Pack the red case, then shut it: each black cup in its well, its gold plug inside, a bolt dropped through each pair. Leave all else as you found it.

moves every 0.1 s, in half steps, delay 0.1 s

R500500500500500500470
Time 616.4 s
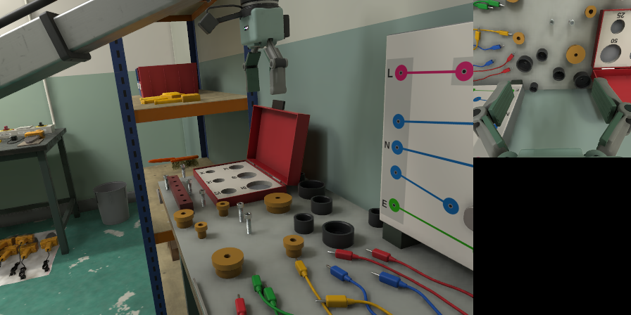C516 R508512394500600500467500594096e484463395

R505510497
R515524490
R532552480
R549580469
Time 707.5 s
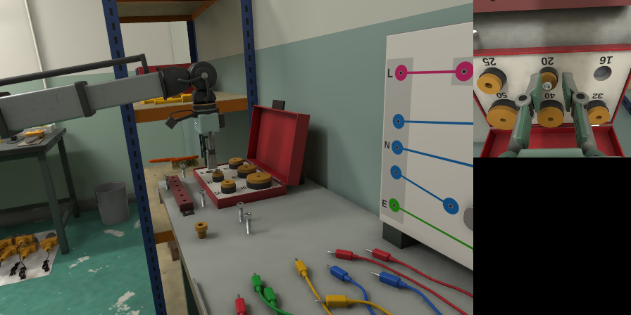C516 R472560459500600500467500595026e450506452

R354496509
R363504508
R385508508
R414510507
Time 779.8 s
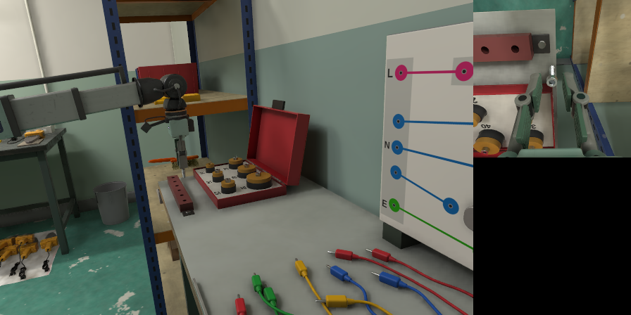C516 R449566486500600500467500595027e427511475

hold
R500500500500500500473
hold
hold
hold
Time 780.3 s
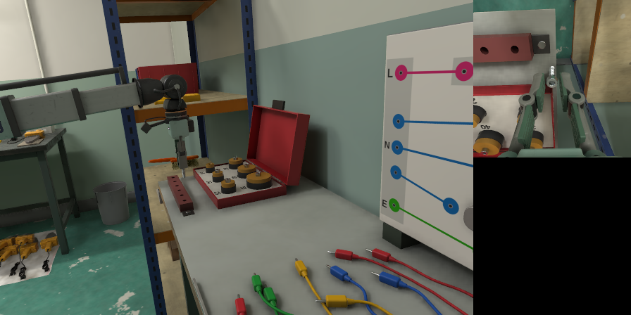C516 R449566486500600500467500595013e427511475

R500498500
R500484500
R503462498
R522432493
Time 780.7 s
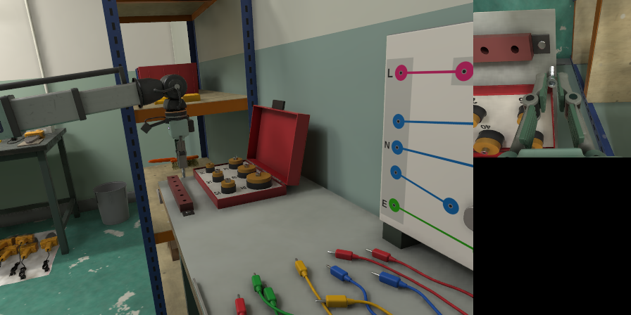C516 R449566486500600500467500595013e427511475

R545412488
R580416481
R603434476
R606466474
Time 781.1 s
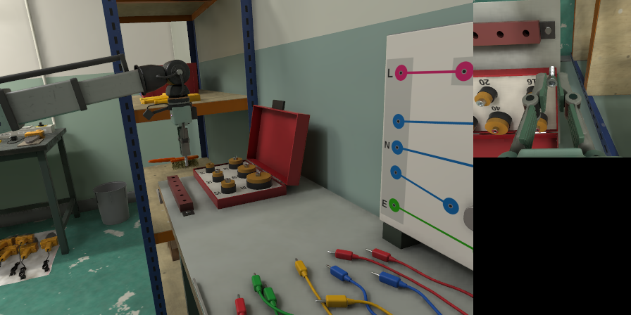C516 R453557485500600500467500595013e432502474

R591492476
R561510485
R535516492
hold
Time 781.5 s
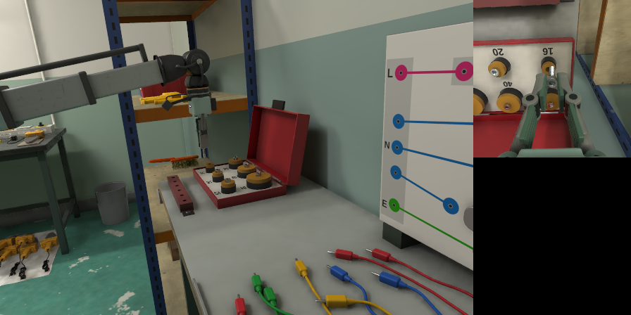C516 R469551481500600500467500595013e446498472

hold
R502502499
hold
hold
R502510499
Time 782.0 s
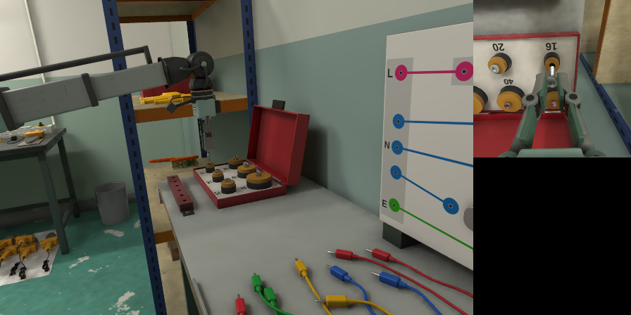C516 R471553481500600500467500595013e448499471

R503520501
R503532501
R501540502
R500544500
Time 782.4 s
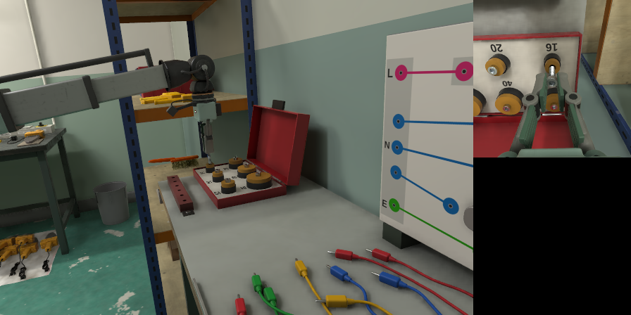C516 R471555481500600500467500595013e448501471

R500546500
R500538500
R500530500
hold
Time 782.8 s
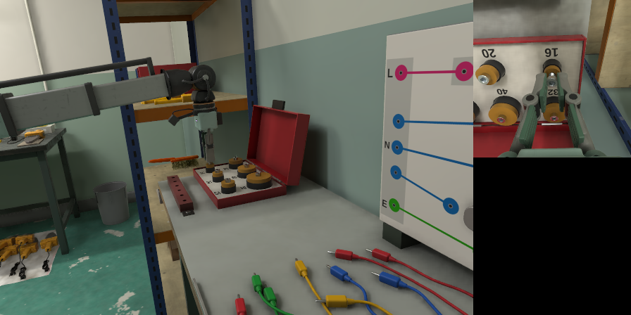C516 R471562481500600500467500595013e448507471

R500510500
hold
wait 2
R500500500500500500540
R500500500500500500540
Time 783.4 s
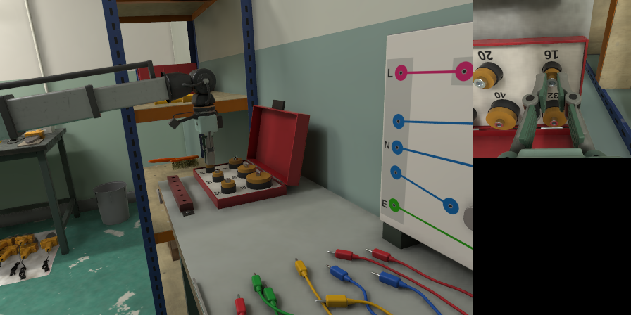C516 R471564481500600500467500595013e448509471

R500500500500500500540
R500500500500500500540
R500500500500500500540
hold
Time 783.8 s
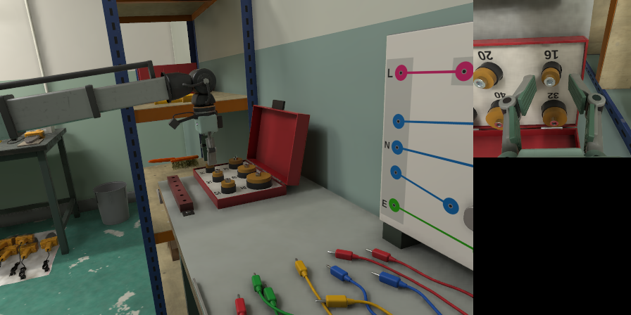C516 R471564481500600500467500595054e448509471

hold
hold
R500498500
R500484500
R502466499
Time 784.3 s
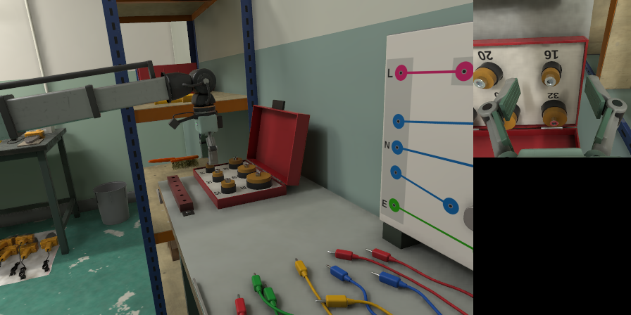C516 R471564481500600500467500595082e448509471

R511434498502500499500
R524410497501500497500
R546390495501500494500
R566384492503500493500
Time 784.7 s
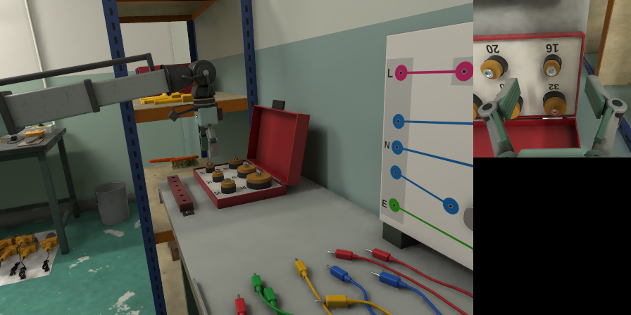C516 R472557481501600500467500595082e449503471

R585388489504500491500
R599396485505500490500
R611406485504500488500
R618416485504500488500
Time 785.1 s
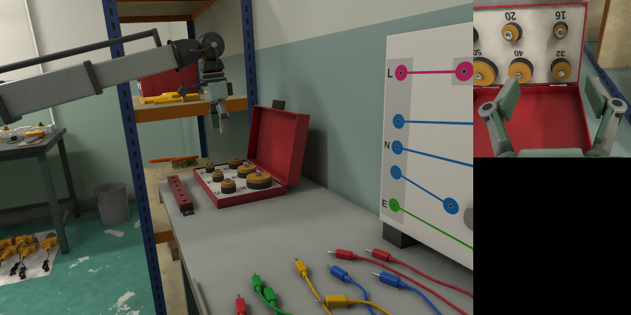C516 R483539479505600502467500595082e458488470

R626424482504500488500
R630432482504500488500
R630440482504500491500
R627448484504500491500
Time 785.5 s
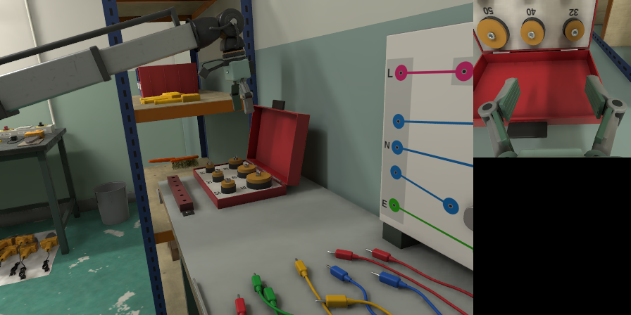C516 R501527477510599504467500594082e472477467

R609458486
R587470488501500494500
R560480491
R538488493
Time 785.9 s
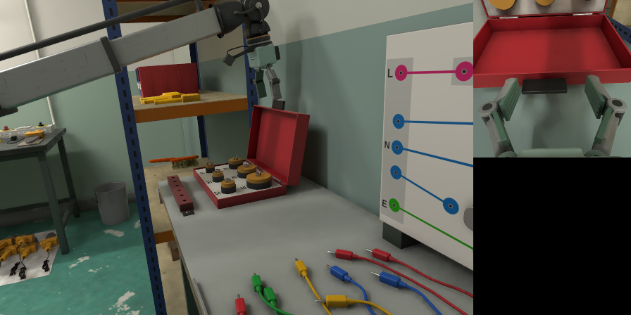C516 R517521475514599505467499594082e488470465

R521494496
hold
hold
hold
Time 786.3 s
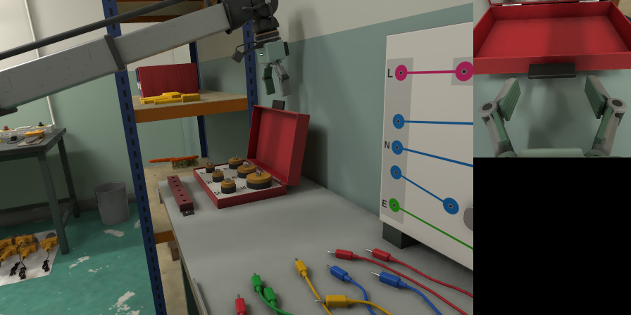C516 R524519474515599505467500595082e492469464

hold
R500512500
R498526501
R498532501
R498530501
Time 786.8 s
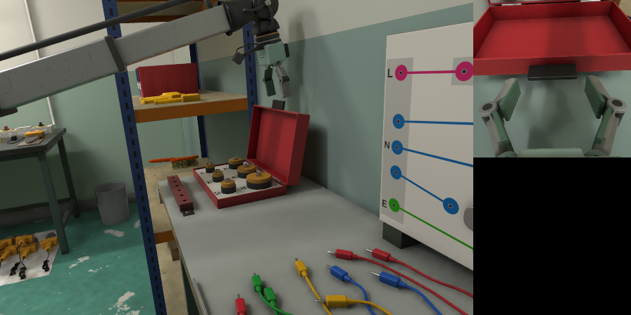C516 R524521474515599505467500595082e492470464

R500520500
R500510500
hold
hold
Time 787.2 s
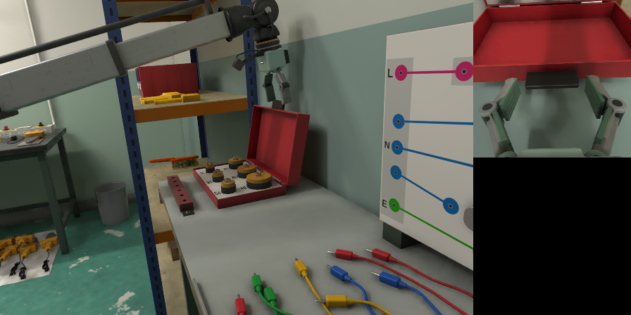C516 R524524474515599505467500595082e492473464

hold
R500500500500500500460
R500500500500500500460
R500500500500500500460
R500500500500500500460
R501500502500500500460
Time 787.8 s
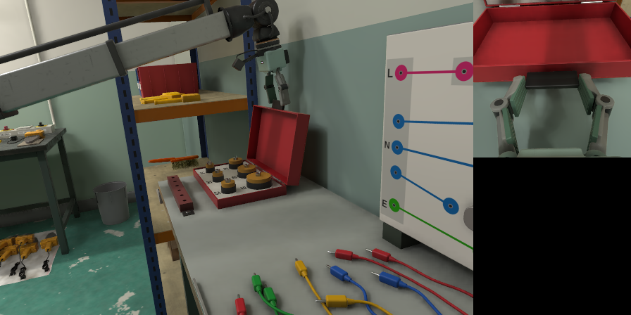C516 R524524474515599505467500595066e492473464

R500500500500500500490
R494498499500500500490
R483496496500500500490
R464492487
R440488479502500499500
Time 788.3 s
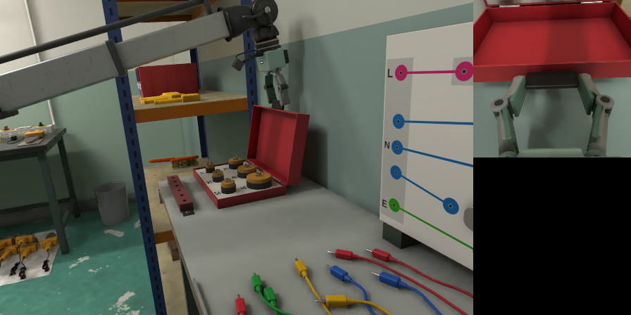C516 R523524474516599506467500595066e491473464

R419490473
R403494466502500499500
R395502464
R392510464503500501500
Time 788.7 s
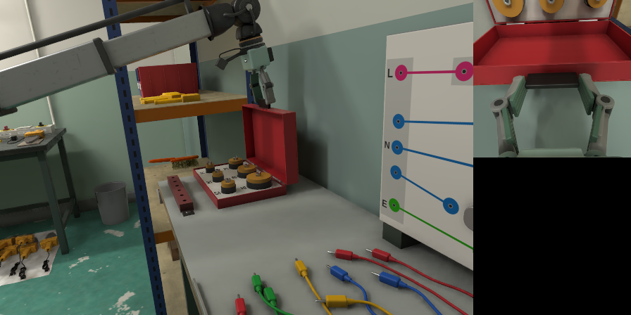C516 R512522470518598506468500595066e480472461

R391520462500500500500
R392530464500500500500
R395540464500500500500
R398550465500500500500
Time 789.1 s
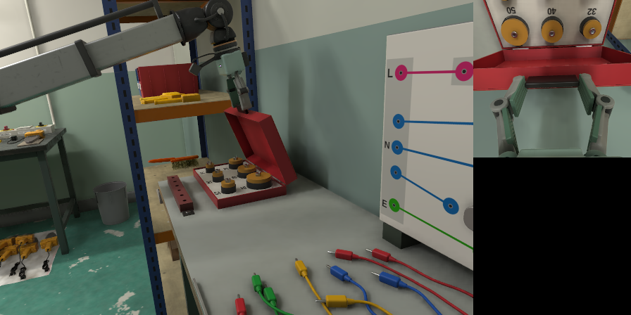C516 R495524464519598507468500595066e464474455

R403558466502500499500
R407566469
R415574470502500499500
R422582473
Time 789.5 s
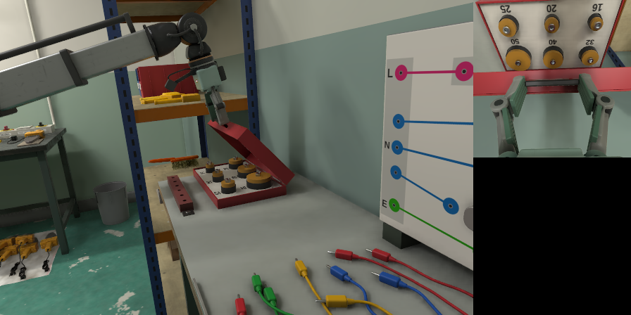C516 R481533459521598507467500595066e448482449

R427588475500500500500
R436594477500500500500
R443598481500500500500
R452598483500500500500
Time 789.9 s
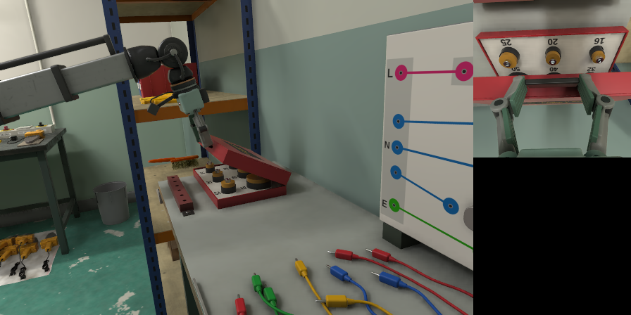C516 R470546455523597508468500595066e435494445

R461592487500500500500
R470580490
R479564492
R485550495
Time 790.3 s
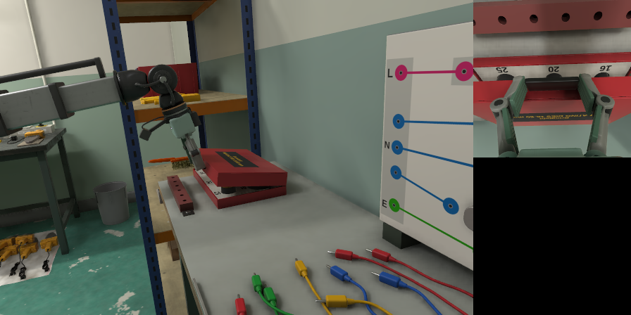C516 R465559454525596509468500595066e427506442

R488538496
R491528496499500506500
R492520498
hold
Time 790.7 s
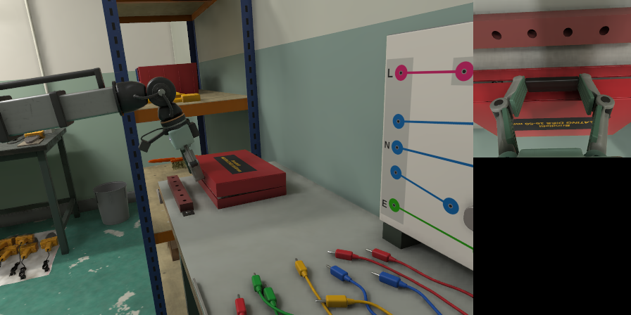C516 R464565453526596509468500595066e425512442

R493504497499500506500
hold
hold
hold
R500500500500500500500
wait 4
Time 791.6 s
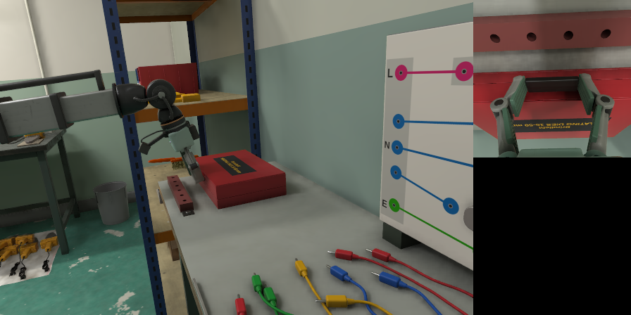C516 R464566453526596509468500595066e425513442

hold
hold
hold
R500500500500500500515
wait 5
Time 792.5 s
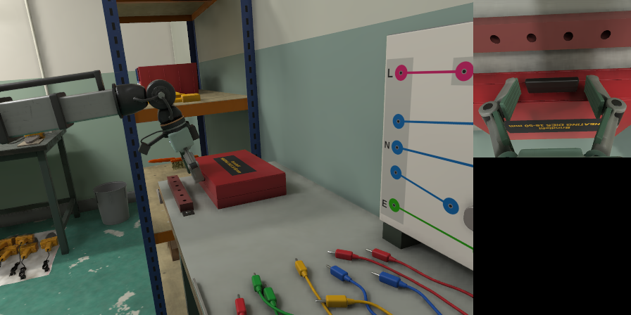C516 R464567453526596509468500595081e425514442

R500496500
R493482497499500506500
R485464495
R473436491
R465418486
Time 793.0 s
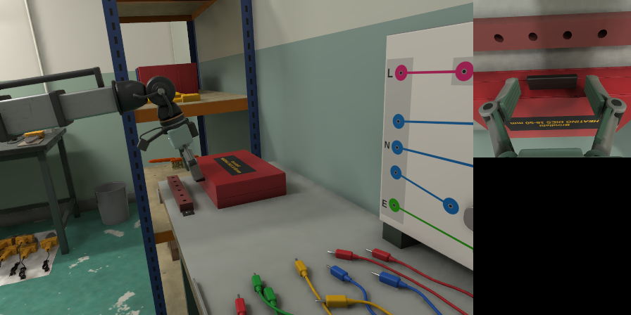C516 R463564453524597508468500595081e425512442

R463418486
R466430488
R477450493
R485468495
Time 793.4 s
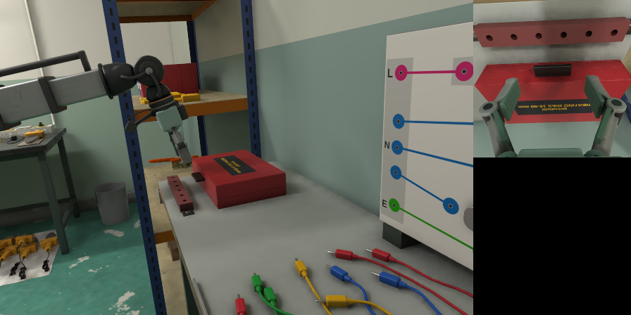C516 R457552451523597508468500595081e421502440

hold
hold
hold
hold
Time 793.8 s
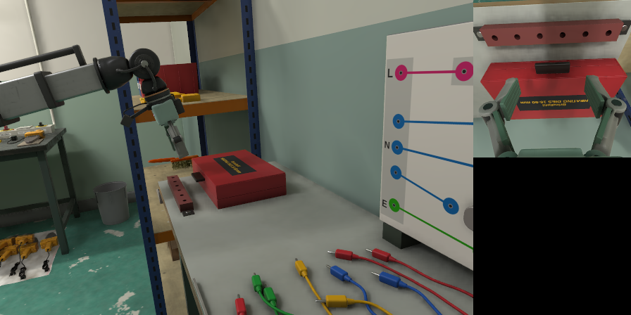C516 R456549450523597508468500595081e419498440

hold
hold
hold
hold
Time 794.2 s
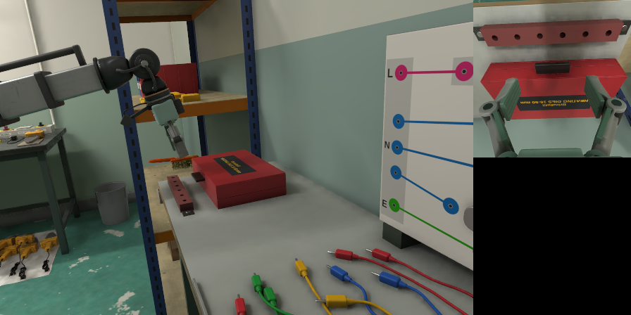C516 R456549450523597508468500595081e419498439

hold
hold
hold
hold
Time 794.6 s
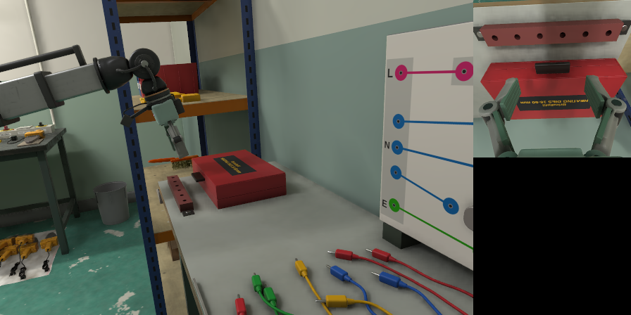C516 R456549450523597508468500595081e419498439

done
